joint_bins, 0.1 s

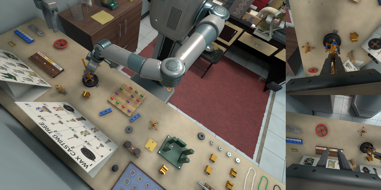R joints 94 77 -85 104 -92 89 -153, 574 -526 1075, 18 0 -98, 0 100 0, 35. L joints 86 3 -97 88 -107 55 -155, 622 -226 969, 21 -46 -86, 91 41 0, 15. Torso joints 759. Base. Camera 906 287 1696, -44 -18 -88, -58 81 12

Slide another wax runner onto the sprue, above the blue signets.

128 128 128 128 128 128 128 70 128 128 128 128 128 128 128 70 128 128 128 128
